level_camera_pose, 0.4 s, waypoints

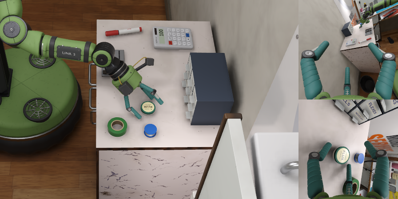R 111 1293 944, 69 64 -34, 57 -77 -29, 90. L -50 1037 1653, 39 18 -90, -92 4 -39, 102. Camera 1326, 7 80 60, 100 -8 0
R528823486569564466557423471090 L487759663539518410408504461102

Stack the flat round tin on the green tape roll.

R528824486569564466557423471052
